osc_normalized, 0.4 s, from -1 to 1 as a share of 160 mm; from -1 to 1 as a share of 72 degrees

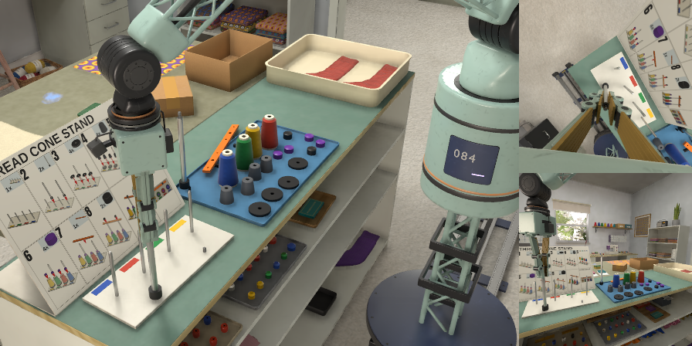R 879 -457 191, 0 0 -100, -65 -76 0, 13. Base. Camera 1592 202 931, -73 -42 -54, -50 86 1

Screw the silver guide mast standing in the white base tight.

[-0.001, -0.001, 0.004, 0.000, 0.000, -0.118, 1.00, 0.000, 0.000, 0.000]
